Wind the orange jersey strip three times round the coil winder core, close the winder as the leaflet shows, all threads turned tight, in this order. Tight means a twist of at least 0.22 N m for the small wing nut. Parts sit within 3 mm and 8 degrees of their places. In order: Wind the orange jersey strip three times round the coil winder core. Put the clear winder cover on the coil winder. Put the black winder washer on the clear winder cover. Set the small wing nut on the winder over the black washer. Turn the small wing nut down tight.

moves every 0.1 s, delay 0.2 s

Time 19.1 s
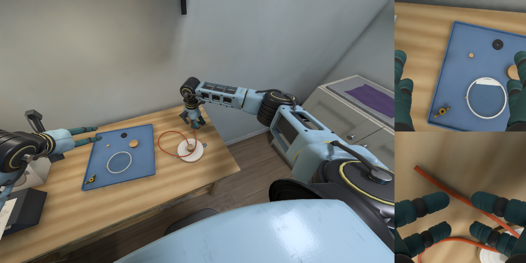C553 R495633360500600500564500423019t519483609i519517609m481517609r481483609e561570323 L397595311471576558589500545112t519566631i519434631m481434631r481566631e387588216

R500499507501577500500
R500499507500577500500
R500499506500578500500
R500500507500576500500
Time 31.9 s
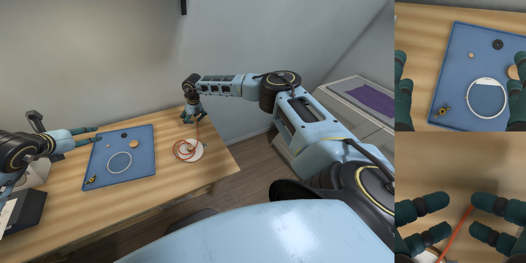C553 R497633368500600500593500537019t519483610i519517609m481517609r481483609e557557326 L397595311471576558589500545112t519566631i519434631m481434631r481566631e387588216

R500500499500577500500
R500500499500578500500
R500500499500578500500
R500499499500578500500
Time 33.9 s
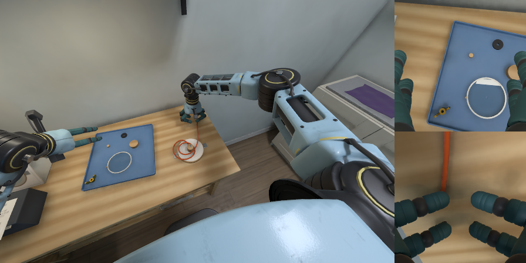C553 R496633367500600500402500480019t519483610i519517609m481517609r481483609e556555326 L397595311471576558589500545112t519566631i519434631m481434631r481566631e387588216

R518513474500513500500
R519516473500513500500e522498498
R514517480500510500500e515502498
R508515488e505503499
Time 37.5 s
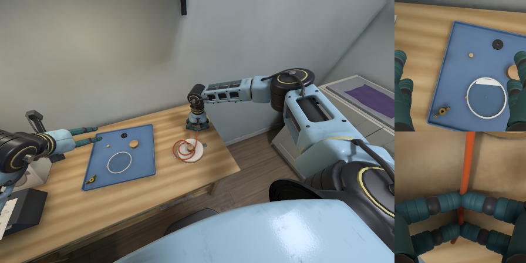C553 R502639358500600500400500496000t519495609i519508609m481506609r481493609e565555325 L397595311471576558589500545112t519566631i519434631m481434631r481566631e387588216

R496498501500496500500
R486497505500488500500
R471495508500476500500
R455492508500463500500
R442491501500451501500
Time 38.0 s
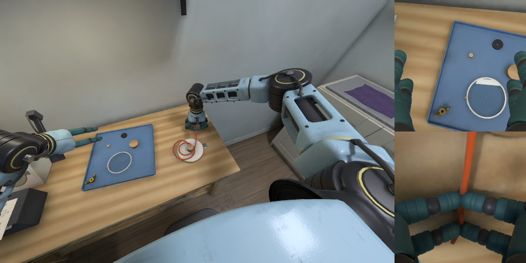C553 R500639359500600500401500489000t519495609i519508609m481506609r481493609e563555325 L397595311471576558589500545112t519566631i519434631m481434631r481566631e387588216

R433490490500442501500
R434491476501435501500
R441492462501432501500
R455493451501430501500
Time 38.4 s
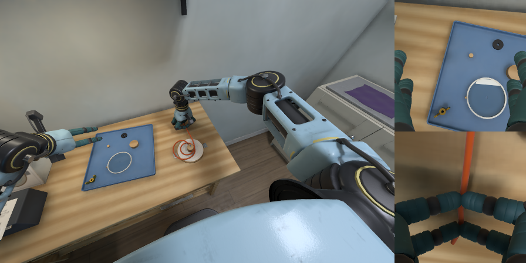C553 R482636359500600499420500440000t519495609i519508608m481506609r481493609e548557325 L397595311471576558589500545112t519566631i519434631m481434631r481566631e387588216

R471495444501430501500
R486496440500430500500
R495497438500430500500
R502498436499429500500
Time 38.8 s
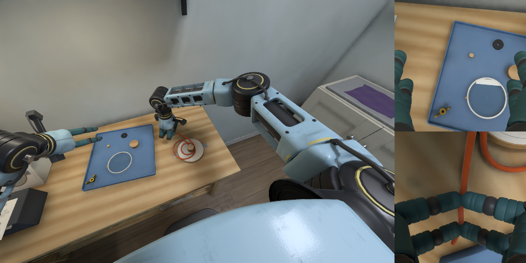C553 R467634345500600500485500401000t519495609i519508608m481506609r481494609e538557323 L397595311471576558589500545112t519566631i519434631m481434631r481566631e388588216

R507499434499429500500e505492502
R515499433499430500500
R525500432499430500500i500481481
R535501432499433499500
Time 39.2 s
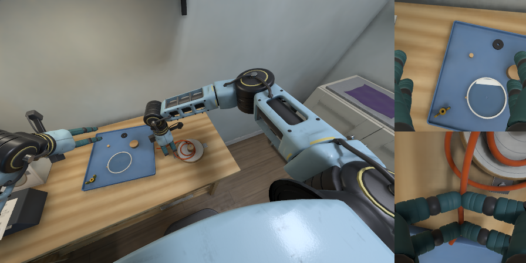C553 R467634324500600501559501420000t519495609i519507608m481506610r481494608e540555324 L397595311471576558589500545112t519566631i519434631m481434631r481566631e387588216

R543502434499438499500
R551504440499442499500
R559504450499444499500
R568504465499444499500e542489502
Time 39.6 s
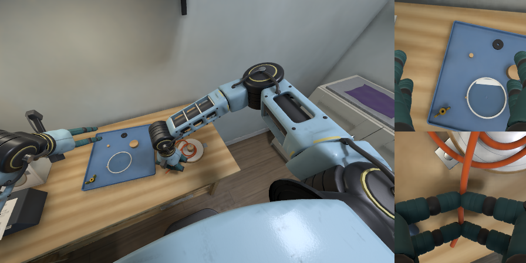C553 R477634303500600501598500480000t519495609i519507608m481506610r481494608e544552325 L397595311471576558589500545112t519566631i519434631m481434631r481566631e387588216

R575504480499442499500i500481482e553484499
R578503495499440499500e565481494
R577502509499437499500e580490485
R573501522499436499500e596504473
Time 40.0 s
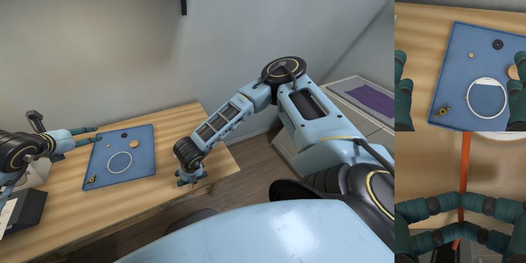C553 R498636293499600501590500543000t519495609i519507608m481506610r481494608e556549326 L397595311471576558589500545112t519566631i519434631m481434631r481566631e387588216

R568501534499435499500e602519459
R564501545500438499500e594522447
R560502553501443498500e575516447
R555502559501451498500
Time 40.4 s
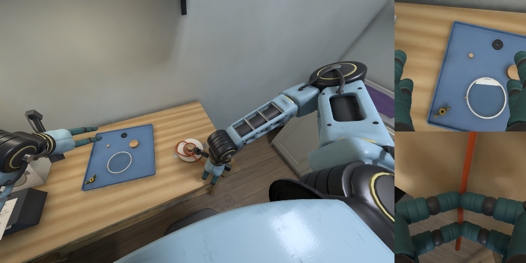C553 R520636300499600500540501592000t519494609i519507607m481506610r481494608e585548319 L397595311471576558589500545112t519566631i519434631m481434631r481566631e387588216

R550501563501459498500
R544501567500465499500
R538500571500469499500
R531500574501471500500
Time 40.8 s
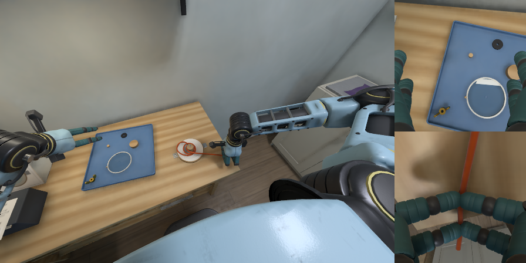C553 R537636319499600500487500599000t519494610i519507607m481506610r481495608e605552304 L397595311471576558589500545112t519566631i519434631m481434631r481566631e387588216

R524499575501472500500
R516499577501476500500
R507499578501484499500e468495532
R496499576501494499500r500518482e457496536
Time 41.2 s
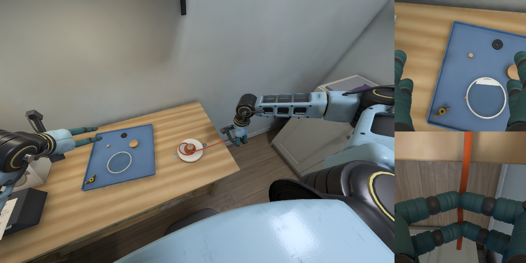C553 R546637342499600499455501590000t519494610i519507607m481506610r481495608e606551303 L397595311471576558589500545112t519566631i519434631m481434631r481566631e387588216

R486498571502503500500e452498537
R480498561502509500500
R479498548502511500500
R482499532502509500500
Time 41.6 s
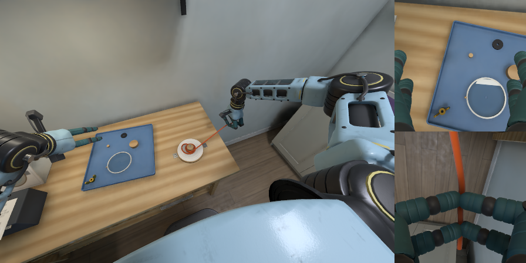C553 R545637366500600498449501586000t519494610i519506607m481506610r481495608e594550313 L397595311471576558589500545112t519566631i519434631m481434631r481566631e387588216

R489499518
hold
hold
hold
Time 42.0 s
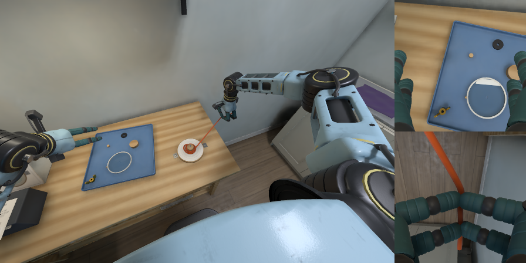C553 R540636376500600499456501590000t519494610i519506607m481506610r481495608e583551320 L397595311471576558589500545112t519566631i519434631m481434631r481566631e387588216

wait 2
R503500502
R504500503
R506500505
R506499506
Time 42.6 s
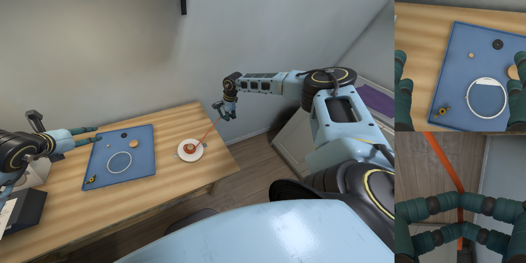C553 R540636377500600500456500590000t519494610i519506607m481506610r481495608e583552320 L397595311471576558589500545112t519566631i519434631m481434631r481566631e387588216

R506499506
R506500506
R507500506
R508500507
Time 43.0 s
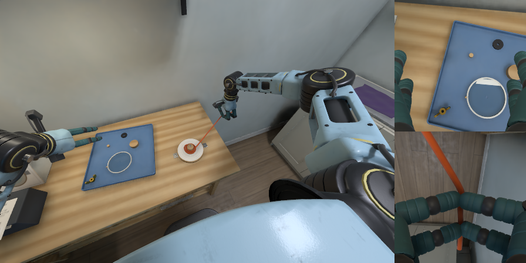C553 R541636379500600500456500590000t519494610i519506607m481506610r481495608e582552321 L397595311471576558589500545112t519566631i519434631m481434631r481566631e387588216

R508500507
R508500508
R509500508
R509500509
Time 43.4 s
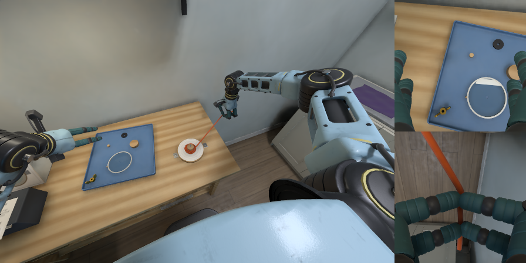C553 R542636380500600500456500590000t519494610i519506607m481506610r481495608e582552321 L397595311471576558589500545112t519566631i519434631m481434631r481566631e387588217

R509500509
R510500510
R511501510
R512501511
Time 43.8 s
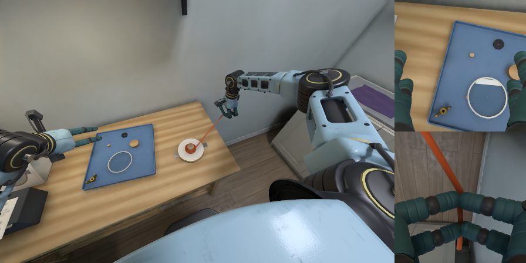C553 R543636382500600500456500590000t519494610i519506607m481506610r481495608e581553322 L397595311471576558589500545112t519566631i519434631m481434631r481566631e388588217

R502501500500501500500i500483483
R502501499
hold
hold
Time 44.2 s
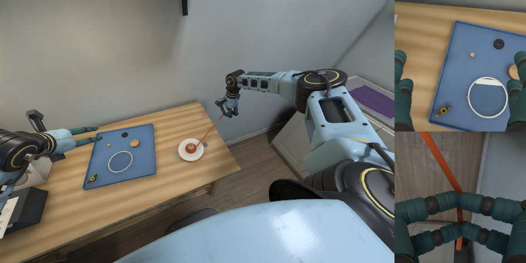C553 R544636383500600501455500589000t519493610i519505607m481506610r481495608e581553323 L397595311471576558589500545112t519566631i519434631m481434631r481566631e388588218

hold
hold
R501499501499508501500
R495500503499513501500
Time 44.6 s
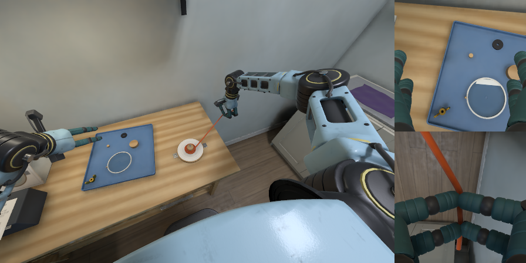C553 R543636382500600500455500590000t519493610i519505607m481506610r481495608e581553321 L397595311471576558589500545112t519566631i519434631m481434631r481566631e387588216

R485501504
R474502505500506501500
R465502505500501500500
R458502503500497500500
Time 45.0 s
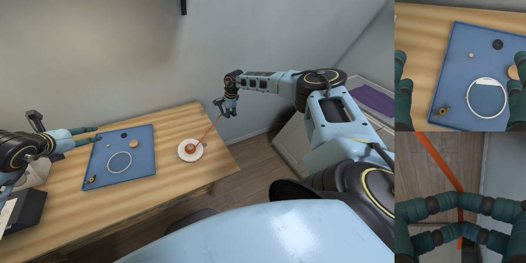C553 R541636382500600500464500593000t519493610i519505607m481506610r481494608e579553322 L397595311471576558589500545112t519566631i519434631m481434631r481566631e387588216

R455501500500496500500
R454502497500495500500
R454503494501494500500
R455503492501493501500
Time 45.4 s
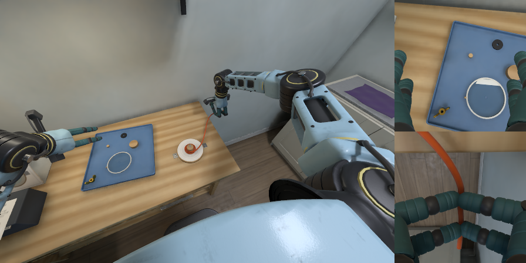C553 R529637384500600499463501593000t519493610i519506607m481506610r481494608e569555324 L397595311471576558589500545112t519566631i519434631m481434631r481566631e387588216

R458502490501493501500
R461502489500493501500
R468502489500494500500
R475501490500494500500
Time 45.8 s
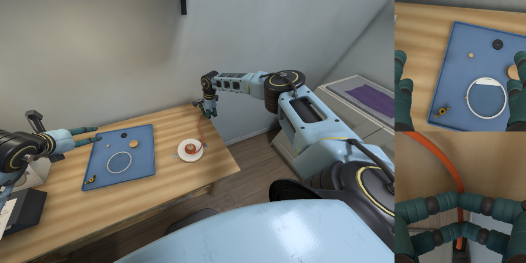C553 R514638382500600500456500590000t519493610i519506607m481506610r481494608e559557325 L397595311471576558589500545112t519566631i519434631m481434631r481566631e387588216

R485501492
hold
hold
R500499499
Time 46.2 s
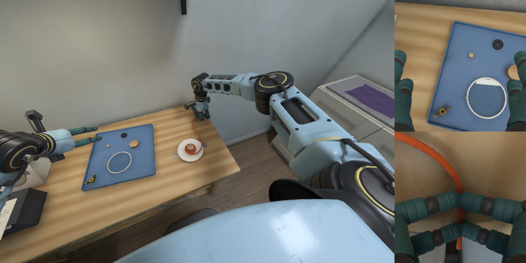C553 R505639379500600499451500587000t519493610i519506607m481506610r481495608e554558326 L397595311471576558589500545112t519566631i519434631m481434631r481566631e387588216

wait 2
Rt500514487i500485485m500482481r500516484
Rt500505493i500494493m500492490r500507493
Rt500494498i500507500m500505498r500494500
Rt500490499i500511501m500510499r500489501
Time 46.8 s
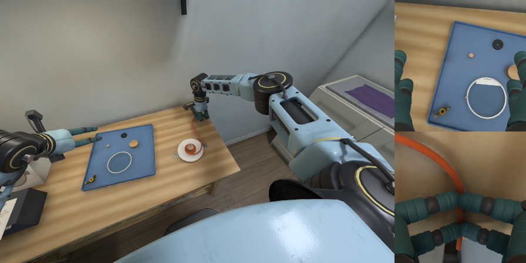C553 R504639379500600499450500587000t519493610i519506607m481506610r481494608e554558326 L397595311471576558589500545112t519566631i519434631m481434631r481566631e387588216

Rt500489501i500512503m500512501r500487502
Rt500494501i500507502m500508501r500492501
hold
Rm500501500
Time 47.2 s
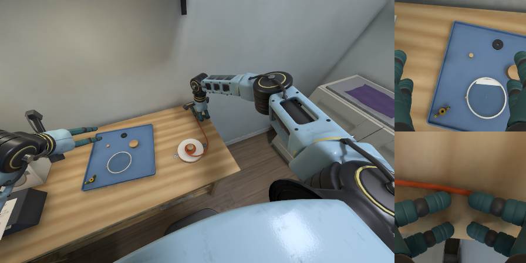C553 R504639379500600499450500587017t519483609i519516609m481516609r481484609e554558326 L397595311471576558589500545112t519566631i519434631m481434631r481566631e387588216

R501497499
R501494499m500499500
R501489499
R501486499
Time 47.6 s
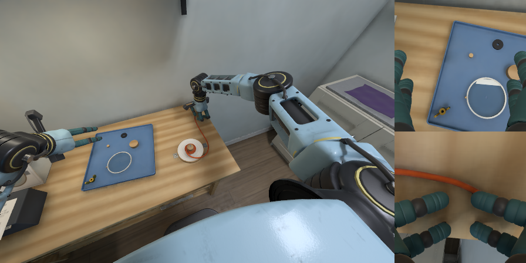C553 R504639379500600500450500587019t519482609i519517609m481518609r481482609e554558325 L397595311471576558589500545112t519566631i519434631m481434631r481566631e387588216

R501485499500507500500
R500488500500519500500e498491500
R499491501500536500500
R499495502500551500500
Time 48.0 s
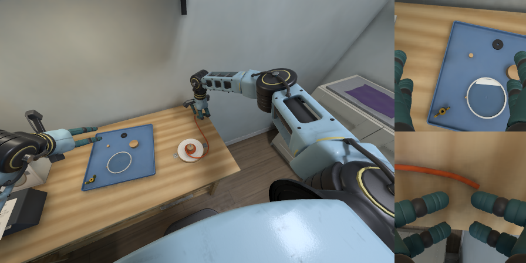C553 R504635379500600500453500588019t519482609i519517609m481517609r481482609e555556326 L397595311471576558589500545112t519566631i519434631m481434631r481566631e387588216

R499497502500561500500
R499498503500566500500
R500499503500569500500
R499499503500570500500
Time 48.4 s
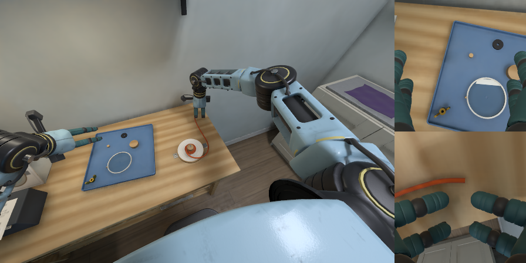C553 R504633380500600500506500600019t519482609i519517609m481517609r481482609e554554326 L397595311471576558589500545112t519566631i519434631m481434631r481566631e387588216

R499500503501570500500
R499499503501569500500
R499499502501565500500
R499499502500557500500
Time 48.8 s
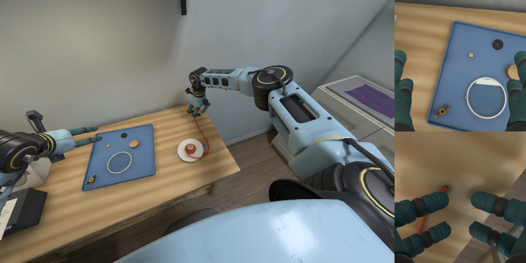C553 R503633381500600500574500567019t519482609i519517609m481517609r481482609e552554326 L397595311471576558589500545112t519566631i519434631m481434631r481566631e387588216

R500499501500542500500e491498500
R500500500500525500500
hold
hold
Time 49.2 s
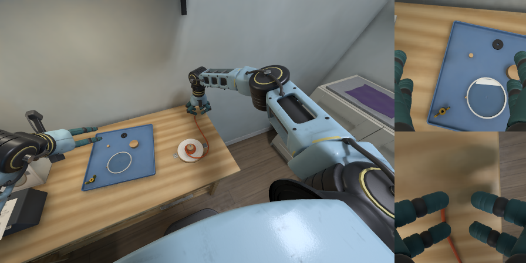C553 R503633382500600500599500514019t519482609i519517609m481517609r481482609e550554326 L397595311471576558589500545112t519566631i519434631m481434631r481566631e387588216

hold
R501499499
R501500497500499500500
R498503488500495500500
R495508477500491500500
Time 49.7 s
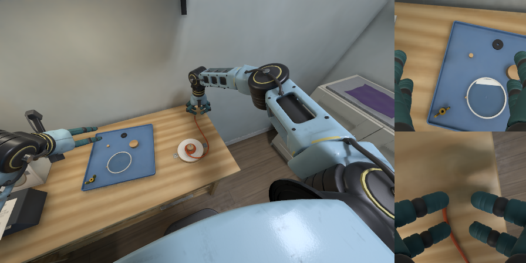C553 R503633382500600500600500508019t519482609i519517609m481517609r481482609e549553326 L397595311471576558589500545112t519566631i519434631m481434631r481566631e387588216

R493513470500488500500
R493516469500487500500
R496516477
R498514486
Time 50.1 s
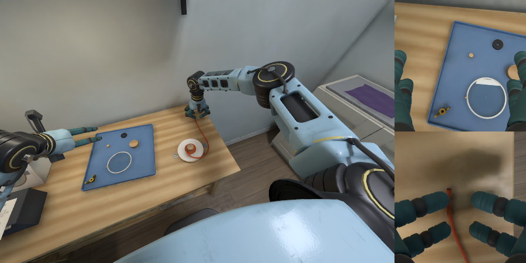C553 R501636376500600501599500517019t519482609i519517609m481517609r481482609e552552326 L397595311471576558589500545112t519566631i519434631m481434631r481566631e387588216

R500510494
hold
hold
hold
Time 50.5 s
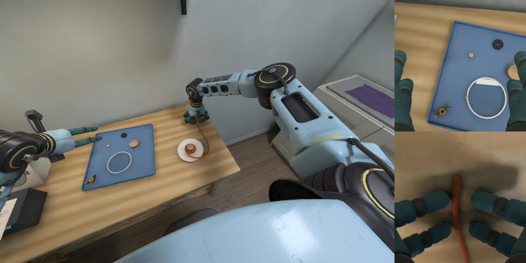C553 R500640371500600501597500523019t519483609i519517609m481517609r481482609e553553326 L397595311471576558589500545112t519566631i519434631m481434631r481566631e387588216

Rt500505500i500495500m500495500r500504500
hold
Rt500505500i500495500r500504500
Rt500505501i500495501m500496501r500504501
Rt500504501i500496501m500496501r500504501
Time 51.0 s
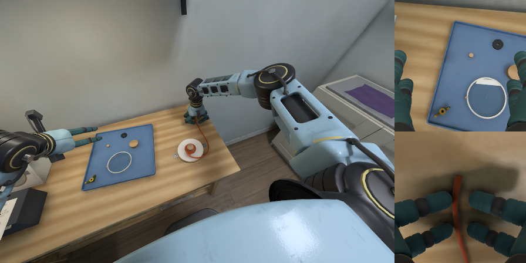C553 R500640371500600500597500523012t519486609i519514609m481514609r481485608e553553326 L397595311471576558589500545112t519566631i519434631m481434631r481566631e387588216

Rt500505501i500495501m500496501r500504501
Rt500505500i500495500m500495500r500505500
R501501499t500505500i500495500m500495500r500505500
Rt500501500i500499500m500495500r500505500
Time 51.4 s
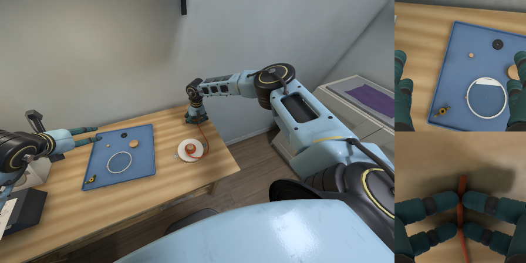C553 R500640371500600500597500523002t519491609i519509609m481509609r481489609e553553326 L397595311471576558589500545112t519566631i519434631m481434631r481566631e387588216

Rt500500499i500499499m500496499r500506499
Rt500507495i500490493m500491493r500509493
Rt500513490i500482485m500484485r500516485
Rt500516485i500478478m500479477r500520478
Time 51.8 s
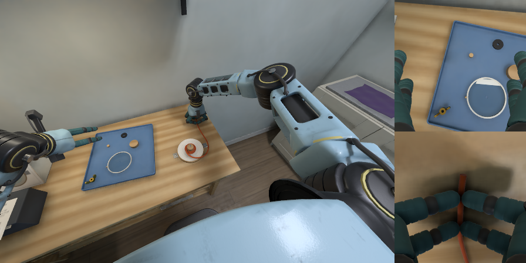C553 R500640371500600500597500523001t519492610i519509610m481507610r481492610e553553326 L397595311471576558589500545112t519566631i519434631m481434631r481566631e387588216

Rm500480479
Rt500514486
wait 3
R501499499
R501495499
R501493499
hold
hold
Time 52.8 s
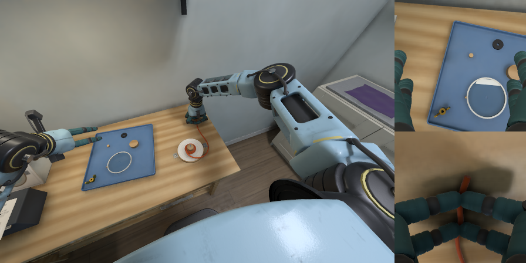C553 R500640371500600500597500523000t519494609i519507609m481506609r481493609e553553326 L397595311471576558589500545112t519566631i519434631m481434631r481566631e387588216

hold
hold
hold
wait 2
R500499499
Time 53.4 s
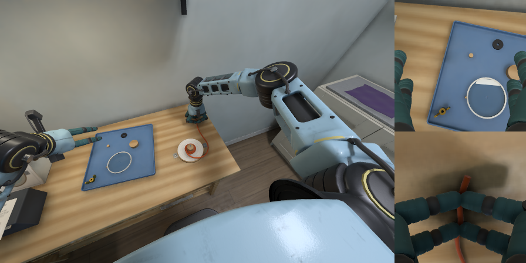C553 R500639371500600500597500523000t519494609i519507609m481506609r481493609e554552326 L397595311471576558589500545112t519566631i519434631m481434631r481566631e387588216

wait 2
R491498504500497500500
R479496509501494501500
R463494513504490502500
R449492514507486504500
R437492506511481506500
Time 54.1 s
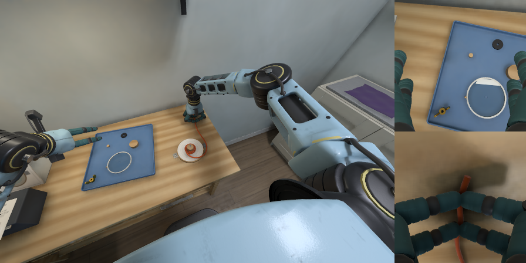C553 R496638373500600501596500526000t519494609i519507609m481506609r481493609e551553326 L397595311471576558589500545112t519566631i519434631m481434631r481566631e387588216

R429492496513476507500
R428493482512471506500
R429494470510467504500
R434494458507463501500
